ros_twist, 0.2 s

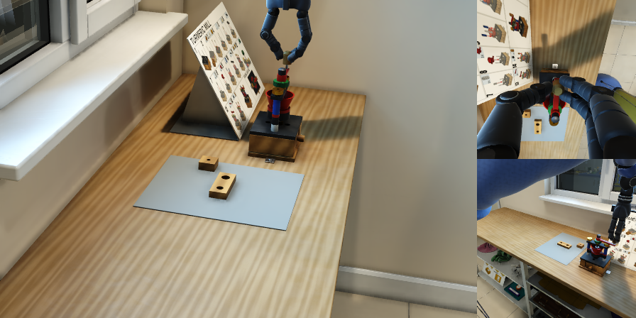R 779 -365 233, -5 0 -100, -99 -15 5, 10, tips 0 -17 176, 15 14 178, -15 16 177. Base. Camera 261 1483 814, 29 -86 -42, -94 -35 6

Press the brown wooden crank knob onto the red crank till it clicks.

twist: {linear: {x: 0.000, y: 0.002, z: 0.002}, angular: {x: 0.00, y: 0.00, z: 0.00}}
gripper: {position: 0.000}
thumb: {thumb_x: 0.000, thumb_y: 0.000, thumb_z: 0.000}
index: {index_x: 0.000, index_y: 0.000, index_z: 0.000}
middle: {middle_x: 0.000, middle_y: 0.000, middle_z: 0.000}
cmd_vel: {linear: {x: 0.000, y: 0.000}, angular: {z: 0.00}}
